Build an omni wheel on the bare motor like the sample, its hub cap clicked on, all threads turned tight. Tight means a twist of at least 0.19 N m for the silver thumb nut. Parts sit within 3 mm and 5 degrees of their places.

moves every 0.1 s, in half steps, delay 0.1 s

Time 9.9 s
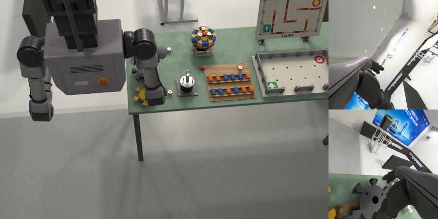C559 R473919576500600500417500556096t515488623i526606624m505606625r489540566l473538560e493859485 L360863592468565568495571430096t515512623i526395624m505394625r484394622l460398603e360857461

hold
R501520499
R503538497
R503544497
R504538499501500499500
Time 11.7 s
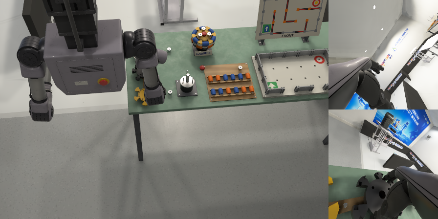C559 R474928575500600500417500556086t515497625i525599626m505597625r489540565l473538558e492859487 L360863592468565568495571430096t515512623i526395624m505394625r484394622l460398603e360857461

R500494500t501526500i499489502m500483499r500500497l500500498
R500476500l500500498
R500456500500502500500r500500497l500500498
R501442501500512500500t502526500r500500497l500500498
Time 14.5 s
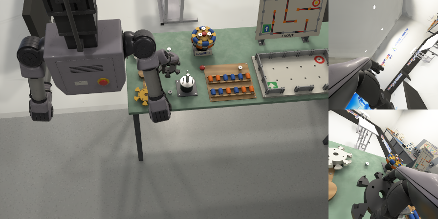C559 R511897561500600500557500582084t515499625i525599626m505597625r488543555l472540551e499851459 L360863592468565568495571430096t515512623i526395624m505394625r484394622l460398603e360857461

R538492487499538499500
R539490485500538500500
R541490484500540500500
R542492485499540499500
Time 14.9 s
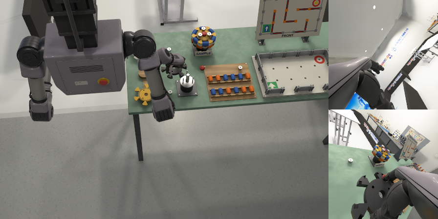C559 R519896558500600500578500563084t515499625i525599626m505597625r488543555l472540551e504850460 L360863592468565568495571430096t515512623i526395624m505394625r484394622l460398603e360857461

R542492485499540499500
R544492484499538499500
R545492482500540500500
R548494482500540500500
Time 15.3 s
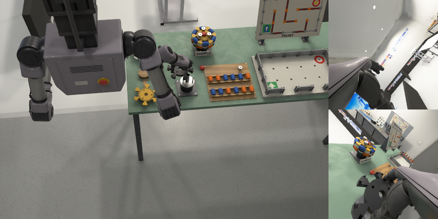C559 R527894555500600500592500538084t515499625i525599626m505597625r488543555l472540551e511849463 L360863592468566568495571430096t515512623i526395624m505394625r484394622l460398603e360857461

R548500482499538499500
R537512485499526499500
R522518491500516500500
R510514496
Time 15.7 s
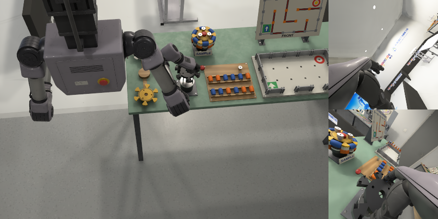C559 R537895551500600500599500513084t515499625i525599626m505597625r488543555l472540551e520846466 L360863592468566568495571430096t515512623i526395624m505394625r484394622l460398603e360857461

hold
hold
hold
hold
hold
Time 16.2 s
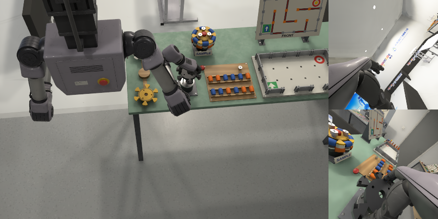C559 R538896551500600500599500510084t515499625i525599626m505597625r488543555l472540551e521845466 L360863592468565568495571430096t515512623i526395624m505394625r484394622l460398603e360857461

hold
R499502499
R497504497500496500500
R496506496
R499508499
R500510500
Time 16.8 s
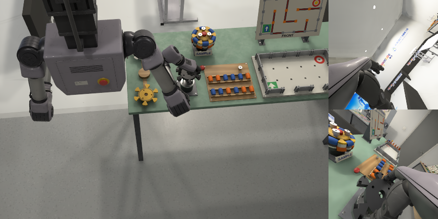C559 R537897550500600500599500512084t515499625i525599626m505597625r488543555l472540551e520845465 L360863592468566568495571430096t515512623i526395624m505394625r484394622l460398603e360857461

R500510503
R500510500
R500510500
R500510500
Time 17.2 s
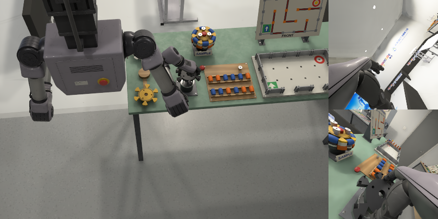C559 R537900550500600500599500512084t515499625i525599626m505597625r488543555l472540551e518846465 L360863592468565568495571430096t515512623i526395624m505394625r484394622l460398603e360857461

R500510500
R500508500t502525501m500483500
hold
hold
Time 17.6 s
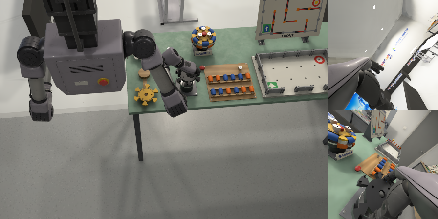C559 R537902550500600500599500512084t515499625i525599626m505597625r488543555l472540551e517847465 L360863592468565568495571430096t515512623i526395624m505394625r484394622l460398603e360857461

hold
R500514500
R500530500
R500540500
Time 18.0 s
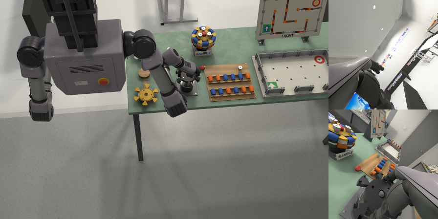C559 R537903550500600500599500512084t516498625i525598627m505596626r488543555l472540551e517847465 L360863592468565568495571430096t515512623i526395624m505394625r484394622l460398603e360857461

R500540500
R500538500t500526500i500490502m500484499
R500532500
R500522500
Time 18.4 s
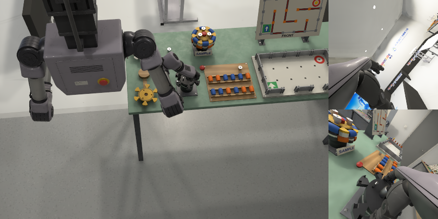C559 R537911550500600500599500512084t516498625i525598627m505596626r488543555l472540551e513849466 L360863592468565568495571430096t515512623i526395624m505394625r484394622l460398603e360857461

R500514500
R500508500
hold
hold
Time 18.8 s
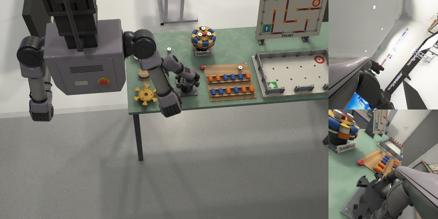C559 R537915550500600500599500512084t515498625i525598627m505596626r488543555l472540551e511850466 L360863592468565568495571430096t515512623i526395624m505394625r484394622l460398603e360857461

R500500500500500500500
hold
R500500500
hold
R500500500500500500500
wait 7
Rt502521501i500492502m499488500
Rt501508501i500497501m500495500
Rt500499500i500499500m500501500
Ri500499500
Ri500501500m500501500
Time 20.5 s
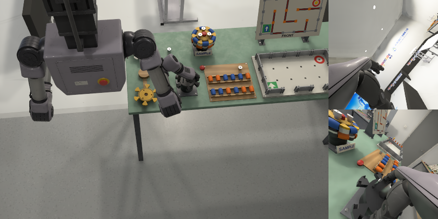C559 R537915550501600500599499512087t515496624i525599626m505597626r488543555l472540551e511850466 L360863592468565568495571430096t515512623i526395624m505394625r484394622l460398603e360857461

Rt500501500m500501500
Rt500499500i500503499m500503500
Rt500497500m500504500
Rm500503500
Rt500499500i500502499
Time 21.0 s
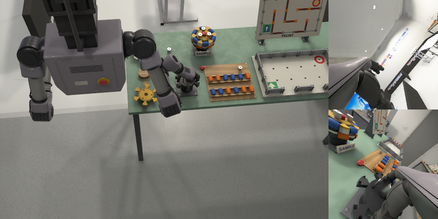C559 R537915550501600500599499512092t514493624i525600626m505600626r488543555l472540551e511850466 L360863592468565568495571430096t515512623i526395624m505394625r484394622l460398603e360857461

R499498499
R499480499i500503499
R499454499
R500426500
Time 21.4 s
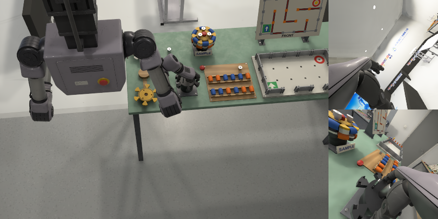C559 R537913550500600500599500512093t514492624i525599626m505601626r488543555l472540551e511850466 L360863592468565568495571430096t515512623i526395624m505394625r484394622l460398603e360857461

R501408501t500498500i500504499m500502500r500498504l500499503
R501408501i501505499r500497506l501498505
R500422500r500498508l501498506
R500454500497500500500t501499500l500499505
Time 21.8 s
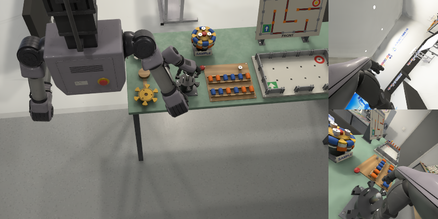C559 R537896550501600501599499512096t514491624i526602626m505603626r488541559l473539554e520846465 L360863592468566568495571430096t515512623i526395624m505394625r484394622l460398603e360857461

R500482500i500501500r500500505
Rl500500502
hold
hold
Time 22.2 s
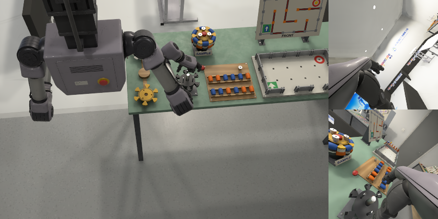C559 R537890550501600500599499512096t515490624i526603625m505603626r489540566l473538559e524844466 L360863592468565568495571430096t515512623i526395624m505394625r484394622l460398603e360857461

Rm500496500
Rt500499500i500501500m500475495
Rt500498500m500450476
Ri500501499m500450458
Rm500468456
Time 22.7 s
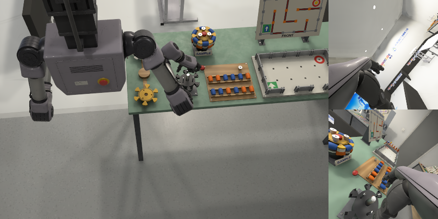C559 R537890550501600499599499512086t515489623i526604625m505577620r489540566l473538559e524844466 L360863592468565568495571430096t515512623i526395624m505394625r484394622l460398603e360857461

Rt500499500m500488472
hold
Rm500499496
hold
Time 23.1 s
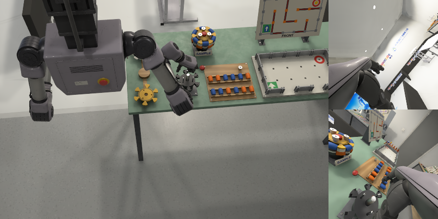C559 R537890550501600499599499512070t515488623i525600626m505544576r489540566l473538559e524844466 L360863592468565568495571430096t515512623i526395624m505394625r484394622l460398603e360857461

hold
B499499501
B496498504
B492496508
B488494511
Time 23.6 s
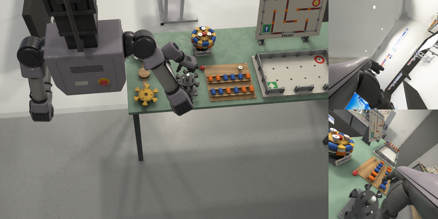C559 R537890550501600500599499513069t515488623i525600626m505544575r489540566l473538559e524844466 L360863591467565568495571430096t515512623i526395624m505394625r484394622l460398603e361857460

B485492514
B483490517
B479488521
B476487524
